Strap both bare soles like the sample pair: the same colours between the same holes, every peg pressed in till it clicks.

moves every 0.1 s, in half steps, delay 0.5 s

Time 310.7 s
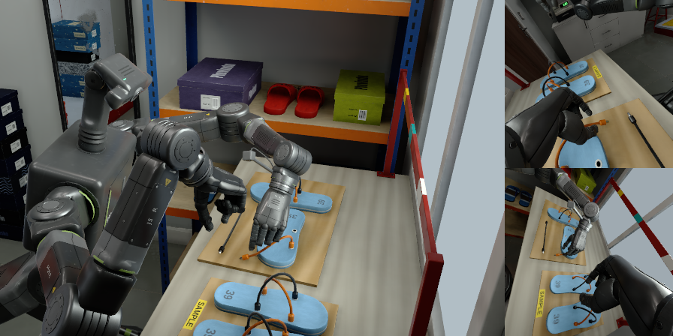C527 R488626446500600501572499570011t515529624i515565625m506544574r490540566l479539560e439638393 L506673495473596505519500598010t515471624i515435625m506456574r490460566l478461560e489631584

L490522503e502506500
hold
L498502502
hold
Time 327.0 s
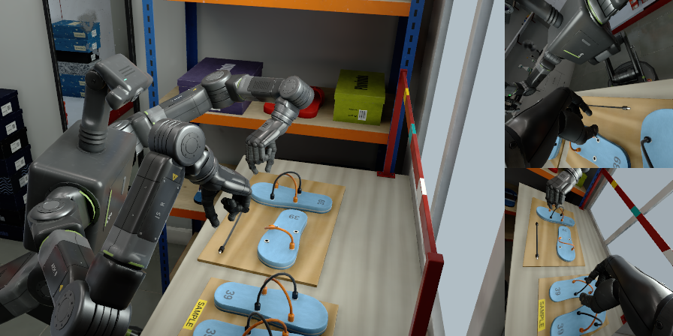C527 R491629454498600503581500558011t515529624i515565625m506544574r490540566l479539560e442638395 L510649547508599486589499545010t515471625i515436625m506456574r490460566l479461559e477616613

R523526571510538501500 L489482527502462502500
R523526570508538501500 L489482527502460502500
R523526570508538501500 L489482527502460502500
R523524571508538499500e542478552 L489482525500462502500e464494532
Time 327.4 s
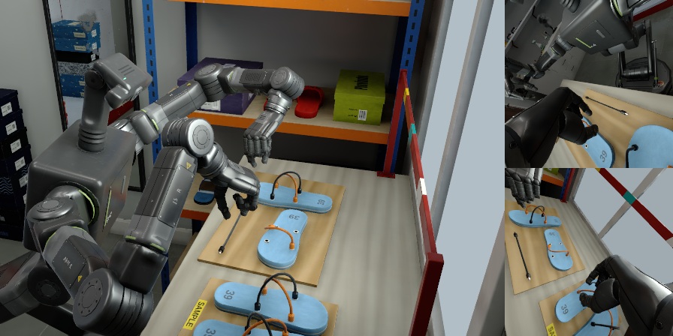C527 R496635469497600508594500535011t515529624i515565625m506544574r490540566l479539560e450637400 L508646553510599490574499568010t515471625i515436625m506456574r490460566l479461559e470614622

R523524571508538499500e536468551 L489482525500462502500e462492529
R523524570508538499500e533460557 L489482525502462502500
R523526570508538497500e533466559 L489482525501462504500
R521526569508538497500e530462564 L491482525499460504500
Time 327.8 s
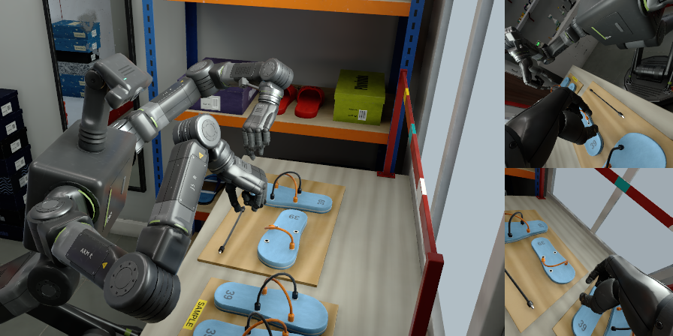C527 R502640484499599515600500508011t515529624i515565625m506544574r490540566l479539560e459635409 L506642558511599494552499586010t515471625i515436625m506456574r490460566l479461559e463613630

R520530567508538497500e528462568 L489482525500460502500
R519534561508536497500e524470566 L489482525500462502500
R516544550509538495500e520478563 L489482525499462504500e475516523
R511552540509538495500e521492557 L489482525499462504500e479518522
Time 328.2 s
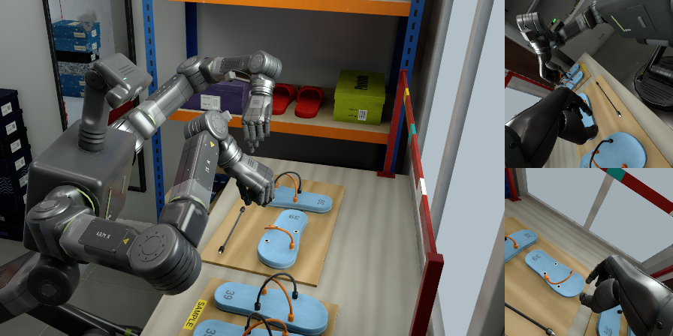C527 R507646499503598520598500481011t515529624i515565625m506544574r490540566l479539560e467629420 L504639564510599498527500596010t515471625i515436625m506456574r490460566l479461559e456612636

R506558529507534495500e516494550 L489484523499462504500e481520520
R505556521504530497500e513498544 L489480523500462502500e480516518
R502540512504522497500e510502532 L489480523500460502500
R499528508502514498500 L489482525500460502500
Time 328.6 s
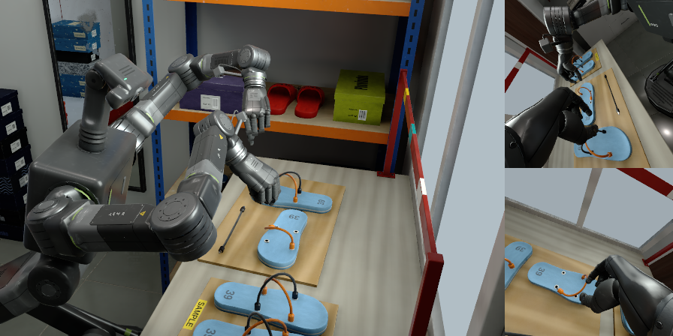C527 R512653513511597523590500456011t515529624i515565625m506544574r490540566l479539560e473622434 L502636569508600499498501600010t515471625i515436625m506456574r490460566l479461559e448613642

R498514502502508498500 L489482525499462504500e482514514
L489482525499462504500e486516512
R498498498 L491484525499460504500e489516511
L491482523498462502500e489512509
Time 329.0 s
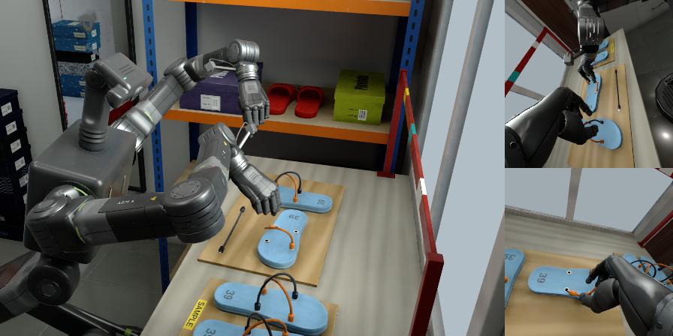C527 R514665519520595523577500436011t515529624i515565625m506544574r490540566l479539560e477620444 L500633575505600501471501596010t515471625i515436625m506456574r490460566l479461559e443616646

L489482521498464502500e491514509
L490484519498468502500e493508505
L492490513500476502500e496506503
L495492509500486500500
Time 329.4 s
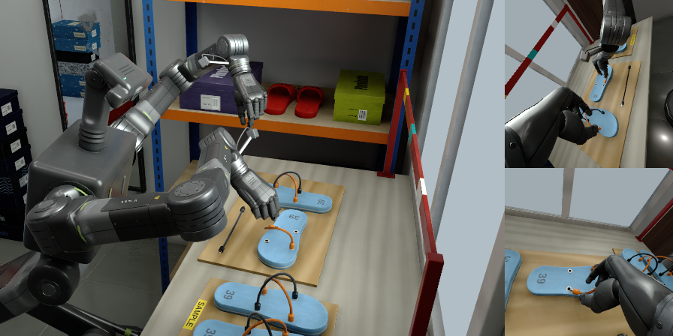C527 R514668520522595524574500432011t515529624i515565625m506544574r490540566l479539560e478621447 L498630580503600501445501584010t515471625i515436625m506456574r490460566l479461559e439619649

L498494504500494500500
L496494499500498500500
hold
hold
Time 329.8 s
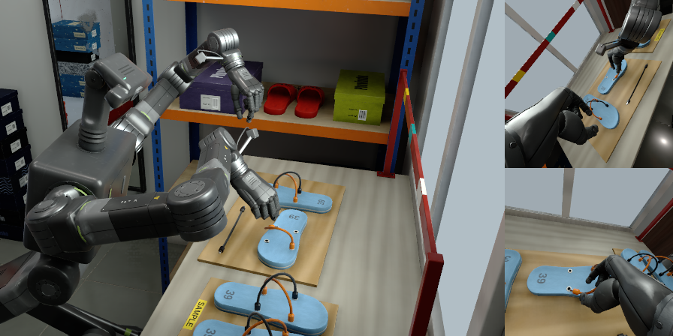C527 R514668520522595524574500432011t515529624i515565625m506544574r490540566l479539560e478621447 L497627585501600499427501568010t515471625i515436625m506456574r490460566l479461559e437621651

L498498498
hold
hold
hold
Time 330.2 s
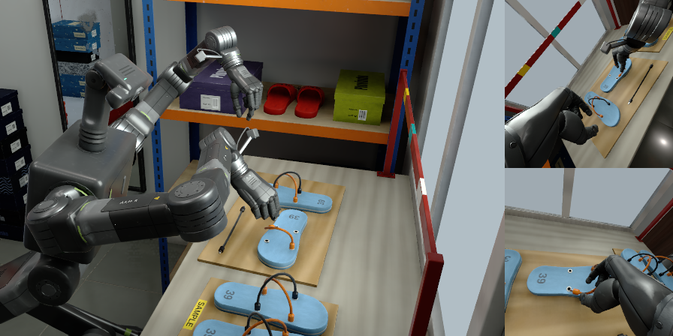C527 R515668520522595524574500432011t515529624i515565625m506544574r490540566l479539560e478621447 L497626586501600499423501564010t515471625i515436625m506456574r490460566l479461559e436622651

hold
R499498496 L497498494
hold
hold
L498496498
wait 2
R500510500
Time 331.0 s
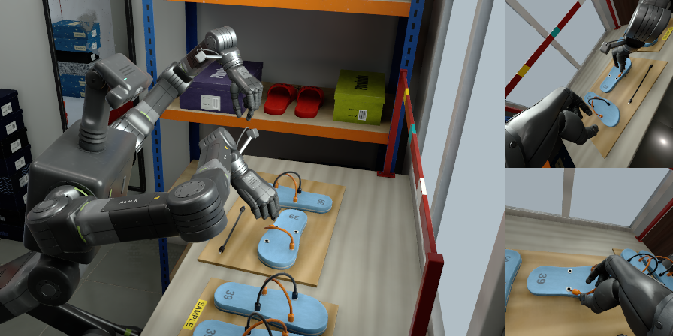C527 R515668519522595524574500432011t515529624i515565625m506544574r490540566l479539560e478621447 L496626586501600499424501564010t515471625i515436625m506456574r490460566l479461559e436622651

R501524504
R503538508
R505542511502500498500
R505536509
R503522504
R500508500
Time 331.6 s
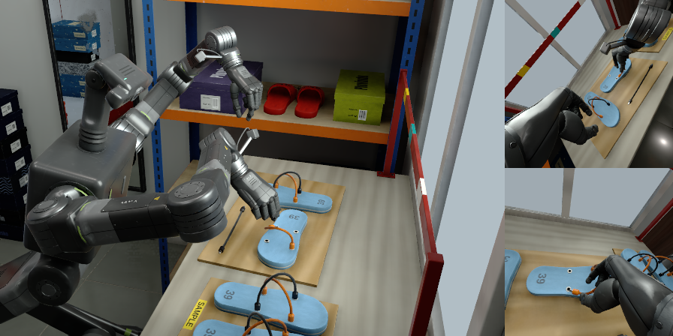C527 R515668519522595524574500432011t515529624i515565625m506544574r490540566l479539560e478622447 L496626586501600499424501564010t515471625i515436625m506456574r490460566l479461559e437621651

hold
hold
hold
R498500498
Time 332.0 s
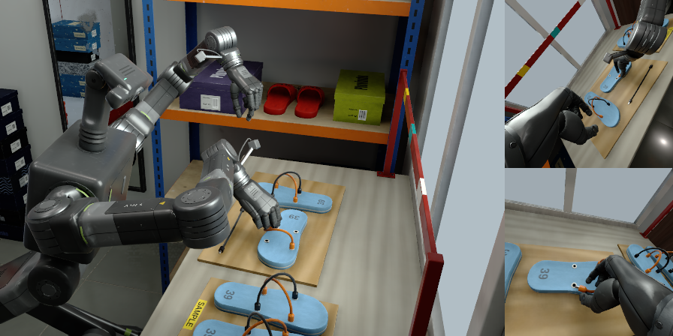C527 R516677522522594524574500432011t515529624i515565625m506544574r490540566l479539560e480627449 L497626586501600499424501564010t515471625i515436625m506456574r490460566l479461559e437622651

Rt500503500i500498500
R498500498t500505500i500496500
Rt500505500
Rt500505500i501496500
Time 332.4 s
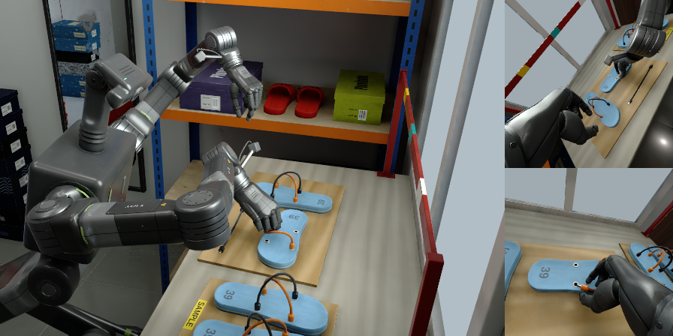C527 R516678522522594524574500432011t515529624i515565625m506544574r490540566l479539560e480627449 L496626586501600499424501564010t515471625i515436625m506456574r490460566l479461559e437621651

Rt500504500i501496500
Rt500504500i501496500
Rt500503499i500497499
Rt501508497i501492497m500500498r500500498l500500498
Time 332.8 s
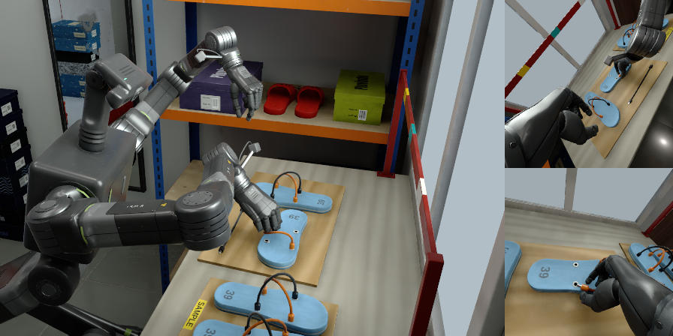C527 R516678522522594524574500432007t515531624i515563625m506544574r490540566l479539560e480628449 L497626586501600499424501564010t515471625i515436625m506456574r490460566l479461559e437621651

Rt501513496i502488496m500500497r500500497l501500497
Ri502488496m500500497r500500497
Rm500500497r500500497l501501497
Rm500500497r500500497
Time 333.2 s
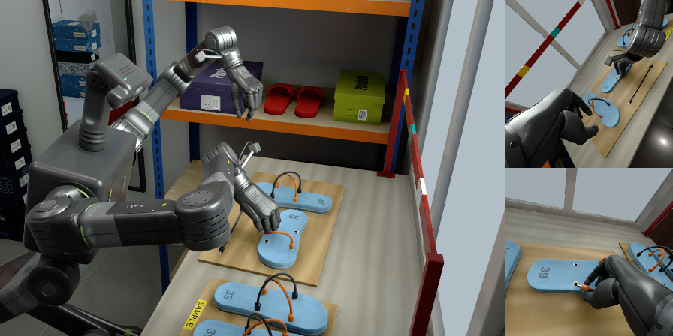C527 R516678522522594524574500432002t515535625i516560626m506544574r490540566l479539560e480628449 L497626586501600499424501564010t515471625i515436625m506456574r490460566l479461559e437621651

Rm500500497r500500497l500500498
Rm500500497r500500497l500500498
hold
Rm500500497r500501498l500501498
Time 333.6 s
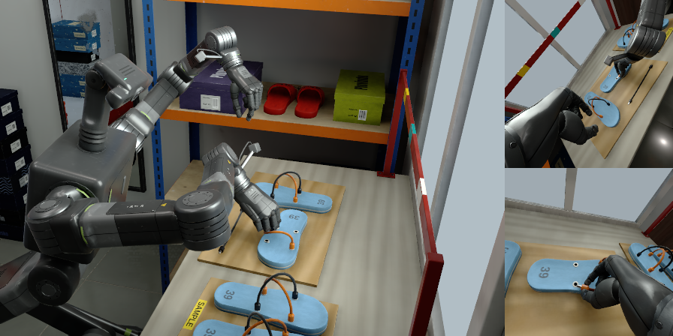C527 R516678522522594524574500432000t515536624i516559625m506544572r490540563l479539557e480628449 L497626586501600499424501564010t515471625i515436625m506456574r490460566l479461559e437622651

R498496498
R498490498m500500497r500501498l500501498
R498482498498496500500
R498478500496492503500
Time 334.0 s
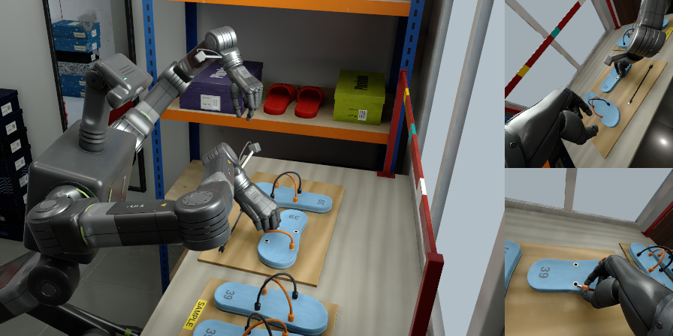C527 R516678522522594524574500432000t515537624i516559625m506544568r490540559l479540554e480628449 L497626586501600499424501564010t515471625i515436625m506456574r490460566l479461559e437622651

R500478500491488507500m500501499r499502499l500501499e495478505
R504480502484482512500
R504484502480478514500
R504488502478476515500
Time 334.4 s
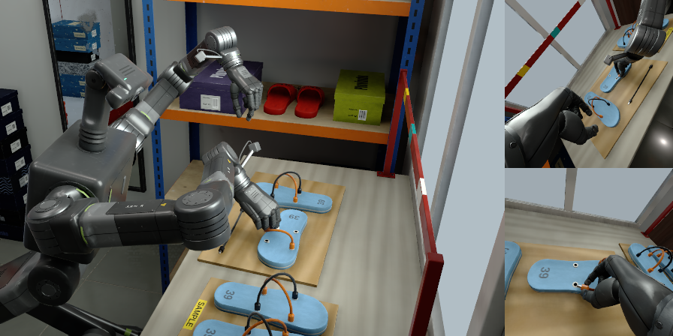C527 R516677522522594524574500433000t515537624i516559625m507544564r490541557l478541552e480627449 L497626586501600499424501564010t515471625i515436625m506456574r490460566l479461559e437622651

R501490504476474513500
R501490504474474513500
R501490504472474511500
R501490504473474509500
